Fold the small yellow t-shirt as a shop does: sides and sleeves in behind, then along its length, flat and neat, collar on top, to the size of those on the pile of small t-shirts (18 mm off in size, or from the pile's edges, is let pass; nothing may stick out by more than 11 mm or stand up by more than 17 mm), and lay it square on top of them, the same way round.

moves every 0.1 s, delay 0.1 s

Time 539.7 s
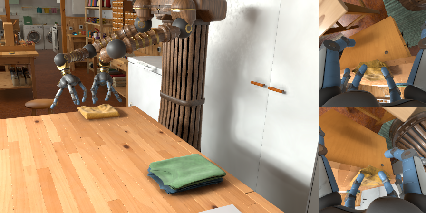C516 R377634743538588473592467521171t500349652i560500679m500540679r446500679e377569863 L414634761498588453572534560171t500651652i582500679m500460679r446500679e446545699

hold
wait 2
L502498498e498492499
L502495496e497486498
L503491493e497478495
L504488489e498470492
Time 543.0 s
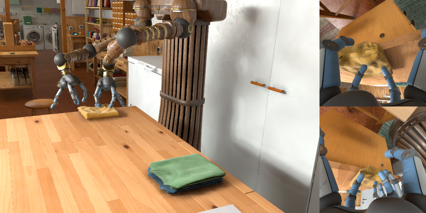C516 R377634743538588473592467520171t500349652i560500679m500540679r446500679e377569863 L424635727498588453572534560171t500651652i582500679m500460679r446500679e462528674

L501505500
L501506500
L501506500
L501505500
L502505500
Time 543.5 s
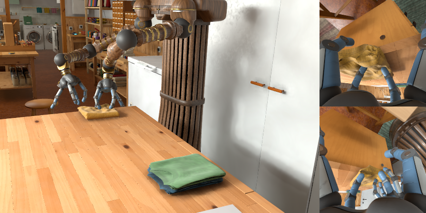C516 R377634743538588473592467520171t500349652i560500679m500540679r446500679e377569863 L424638727497588453572534560171t500651652i582500679m499460679r445500679e462530674

L501500500
hold
L501500499
hold
hold
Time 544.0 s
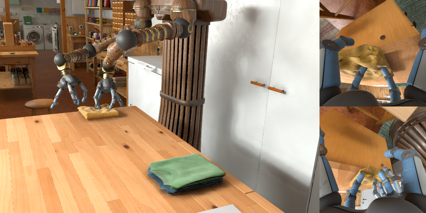C516 R377634743538588473592467521171t500349652i560500679m500540679r446500679e377569863 L424638727497588453572534560171t500651652i582500679m499460679r445500679e462530674

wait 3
L502501500
hold
hold
L501501500
L501502501500499500500
hold
L500501503501498500500
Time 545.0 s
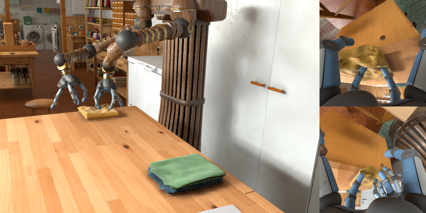C516 R377634743538588473592467520171t500349652i560500679m500540679r446500679e377569863 L424638728498588452571535561172t500651652i582500679m499460679r445499679e462531675

L499501504
L498501506501498500500
L498501507m502501500
L498501506
L499501504500499500500
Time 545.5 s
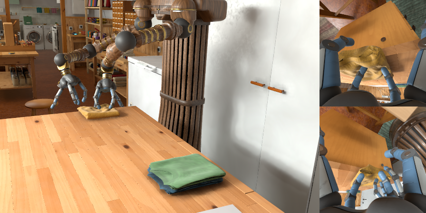C516 R377634743538588473592467520171t500349652i560500679m500540679r446500679e377569863 L423638730499588453570535563172t500651652i582500679m497459679r445500679e460532677

hold
hold
hold
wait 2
L501499500
L501498500
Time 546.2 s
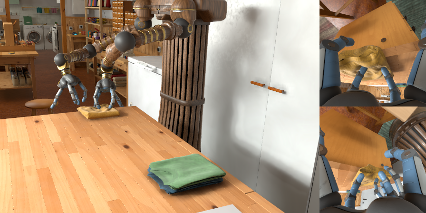C516 R377634743538588473592467520171t500349652i560500679m500540679r446500679e377569863 L422638730499588452569535563172t500651652i582500679m498459679r445500679e460533677

R501499500499500499500 L501495500
R501499500498500499500 L501491500
R501500501498500499500 L501488500e501491497
R501500501497500498500 L502486501e500489498
R501500500496500498500 L501485501
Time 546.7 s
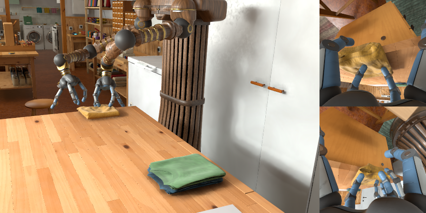C516 R377634743540587470591465522171t500349652i560500679m500540679r446500679e379571864 L423633731499588453569534563171t500651652i582500679m500460679r445500679e460529676

R501500500496499498500 L500487500500501499500
R501500500496499497500 L500492503498503496500
R500500499495500496500 L500495507496506493500
R500501499495500496500 L498497514494507491500
R500501499495500496500 L496498519494508491500
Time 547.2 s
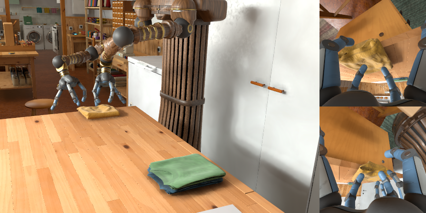C516 R377635742546580463588461526171t500349652i560500679m500540679r446500679e381575866 L422629735504585447578530554171t500651652i582500679m500460679r445500679e455527682

R500501497494500496500 L496498523494508491500e473500535
R501502496494500496500 L496498525493508491500e470491541
R501503496495500497500 L496499525493508491500e470486545
R501502497495500497500 L496499523494508491500e476492541
R502503497494499496500 L497500519494509490500
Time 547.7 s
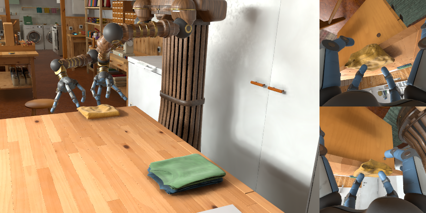C516 R377636740552572455585458531171t500349652i560500679m500540679r446500679e385580866 L419628747509576436590520538171t500651652i582500679m500460679r445500679e440523703

R502502497494499496500 L498500514494509490500
R503503497494500496500 L499504511494509489500e485499536
R503504497494500496500 L499507510493510489500e485494539
R503504498494500496500 L498509510492510489500e487503540
R504504498494500496500 L499511509493510489500e491511533
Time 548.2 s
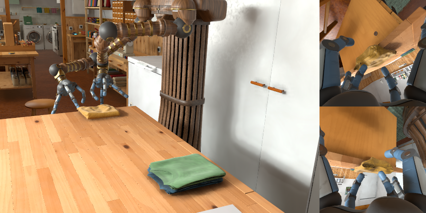C516 R378637739558563448582455536171t500349652i560500679m500540679r446500679e389586866 L418630752512566426598505520171t500651652i582500679m500460679r445500679e432524723

R504505498494500496500 L500514508493510489500
R504505498494500496500 L500515506493509490500
R504504498495500497500 L501515504494508491500
R503504498496500497500 L501514503495507493500
R503503498497500498500 L501511502496506494500
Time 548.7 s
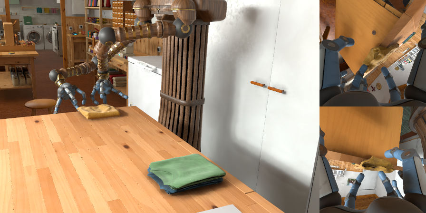C516 R379640738562553443578453541171t500349652i560500679m500540679r446500679e393591865 L417638755511554417599488505171t500651652i582500679m500460679r445500679e430533737

R503503499498500498500 L501508501497505495500
R502501500498500499500 L501506501499503497500
R502500499 L502504501499502499500
hold
hold
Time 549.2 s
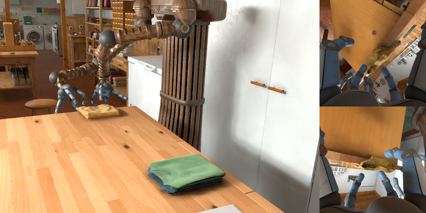C516 R380640737563551441577453543171t500349652i560500679m500540679r446500679e394593864 L417641756509550414598483500171t500651652i582500679m500460679r445500679e430536741

hold
Li486500500m500491501r486500501
Li495500503m500486503
Li495500503m500486503r487500501
Li494500503m500486502r489500500
Li494500503m500486502r489500499
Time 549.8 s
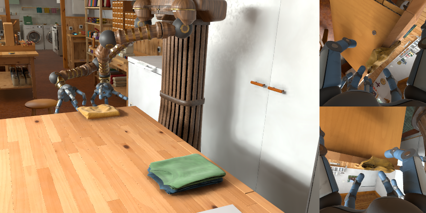C516 R380640737563551441577453543171t500349652i560500679m500540679r446500679e394593864 L417641756509550414598483500186t500651652i574500682m500445682r430500680e430536741

Li494500502m500485501r490500499
Li494500502m500485501r494500499
Li494500502m500485500
Li494500502m500485500
Li494500502m500485499
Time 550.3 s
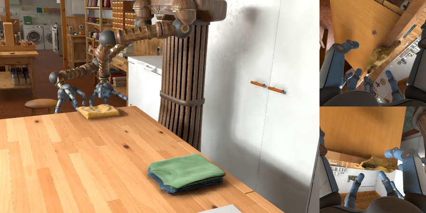C516 R380640737563551441577453543171t500349652i560500679m500540679r446500679e394593864 L417641756509550414598483500195t500651652i566500685m500425683r421500679e430536741

Li492500501m500485498
Li491500500m500485498
Ri492500501m500507500r489500501 Li490500500m500485497
Ri494500502m500514503r486500502 Li490500500m500485496
Ri494500502m500514503r486500501 Li490500500m500486496
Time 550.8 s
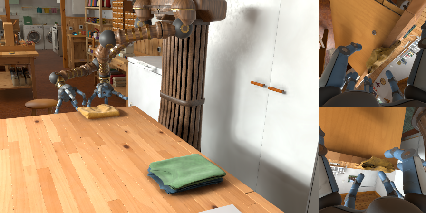C516 R380640737563551441577453543177t500349652i555500680m500545680r438500680e394593864 L417641756509550414598483500195t500651652i553500686m500400680r421500679e430536741

Ri494500502m500514503r488500500 Li490500499m500489497
Ri494500502m500514502r489500499 Li489500499m500492498
Ri494500502m500515502r490500499 Li489500498m500494498
Ri494500501m500515501 Li490500498m500494498
Ri494500501m500515500 Li490500498m500495499
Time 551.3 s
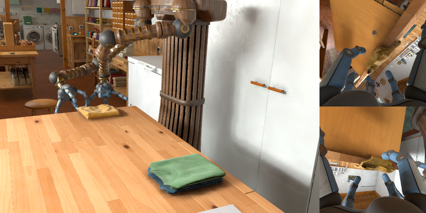C516 R380640737563551441577453543196t500349652i547500683m500568684r422500679e394593864 L417641756509550414598483500195t500651652i537500685m500387676r421500679e430536741

Ri494500501m500515500 Li490500498m500496499
Ri494500501m500515499 Li491500498
Ri494500501m500515498 Li490500498
Ri494500501m500515498 Li490500498
Ri494500500m500515497 Li490500497
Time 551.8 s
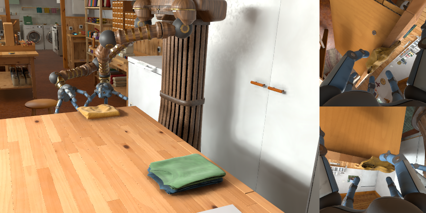C516 R380640737563551441577453543196t500349652i540500684m500588683r421500679e394593864 L417641756509550414598483500195t500651652i525500682m500383675r421500679e430536741

Ri492500499m500515497 Li506500500m500496498
Ri491500499m500515496 Li506500500
Ri491500498m500513496
Ri490500498m500511497 Li506500500
Ri490500497m500508498 Li506500500
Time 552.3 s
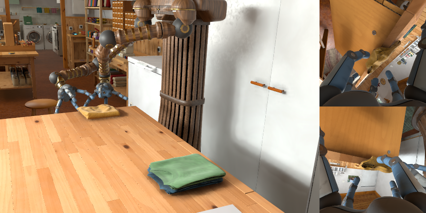C516 R380640737563551441577453543196t500349652i528500683m500610678r421500679e394593864 L417641756509550414598483500195t500651652i526500681m500380674r421500679e430536741

Ri490500497m500506498 Li506500500
Ri491500497 Li506500500
Rm500502499 Li506500499
Li506500499
hold
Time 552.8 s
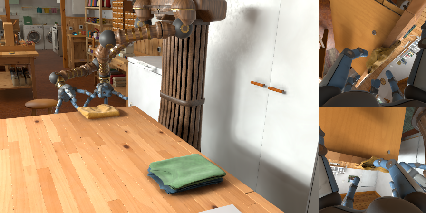C516 R380640737563551441577453543196t500349652i516500679m500617675r421500679e394593864 L417641756509550414598483500195t500651652i534500680m500379674r421500679e430536741

Li502500499
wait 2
Ri506500500m500503498
hold
Ri506500500
Ri506500500
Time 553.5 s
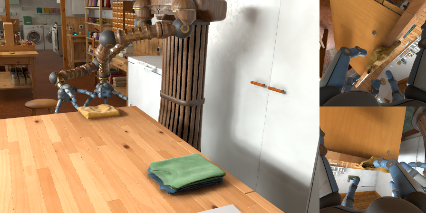C516 R380640737563551441577453543196t500349652i520500679m500620674r421500679e394593864 L417641756509550414598483500195t500651652i537500679m500379674r421500679e430536741

Ri506500500
Ri506500500
Ri506500500
Ri506500500
Ri506500499
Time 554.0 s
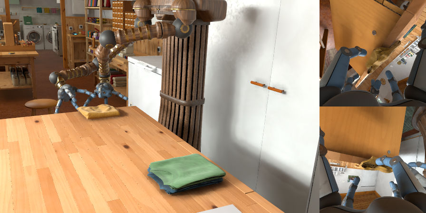C516 R380640737563551441577453543196t500349652i527500678m500620673r421500679e394593864 L417641756509550414598483500195t500651652i537500679m500379674r421500679e430536741

Ri507500500
Ri507500501
hold
L501500499
R502501499e497497496 L501501498
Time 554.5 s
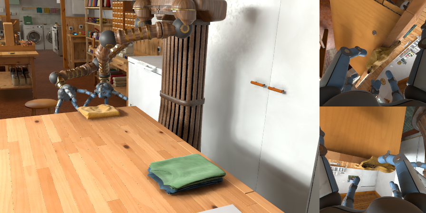C516 R380640737563551441577453543196t500349652i536500679m500620673r421500679e394593864 L417641756509550414598483500195t500651652i537500679m500379673r421500679e430536741

R502503497499500499500i501500500e497497494 L500502496500500499500
R503506495e499500491 L500503493499500498500
R504510493499500499500 L500505491499500497500
R504510490498500499500 L501507489498500497500
R504510488497500499500 L501507487498500497500e501505500
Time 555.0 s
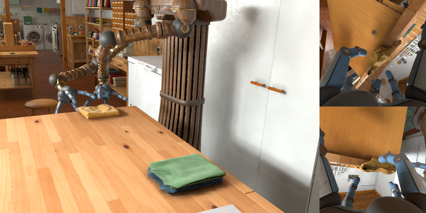C516 R381644734564548440576453544196t500349652i537500679m500620673r421500679e395594861 L416643752511548413598479501195t500651652i537500679m500379673r421500679e430538740

R506508487 L502506487498501497500e501503499
R507507487498500499500 L503505487498501497500e501504498
R506505487498500499500 L505504487499500498500
R507502486 L506503487
R507500486 L507503487500500500500
